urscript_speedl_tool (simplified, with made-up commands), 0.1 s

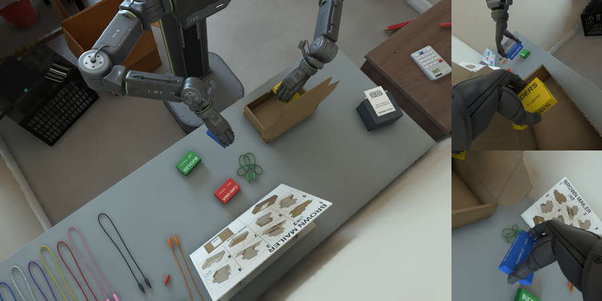R -3 1021 431, 4 100 -4, 76 -5 -65, 81, tips 13 -7 104, 18 87 104, 3 87 105, -10 87 102, -23 80 90. L 233 1020 593, -5 100 -3, 79 6 61, 50, tips 13 -8 104, 17 -71 105, 3 -71 105, -11 -71 102, -23 -68 92. Base. Camera 1939, 1 94 33, 100 -1 0

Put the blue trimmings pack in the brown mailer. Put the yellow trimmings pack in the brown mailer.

right: speedl(in_tool([0.000, 0.000, 0.000, 0.00, 0.00, 0.00]), a=5)
right: rq_move(45)
right: set_thumb([0.000, 0.000, 0.000])
right: set_index([0.000, 0.000, 0.000])
right: set_middle([0.000, 0.000, 0.000])
right: set_ring([0.000, 0.000, 0.000])
right: set_little([0.000, 0.000, 0.000])
left: speedl(in_tool([-0.002, 0.001, 0.004, 0.00, 0.00, 0.00]), a=5)
left: rq_move(142)
left: set_thumb([0.000, 0.000, 0.000])
left: set_index([0.000, 0.000, 0.000])
left: set_middle([0.000, 0.000, 0.000])
left: set_ring([0.000, 0.000, 0.000])
left: set_little([0.000, 0.000, 0.000])
set_base([-0.010, 0.095, -0.01])
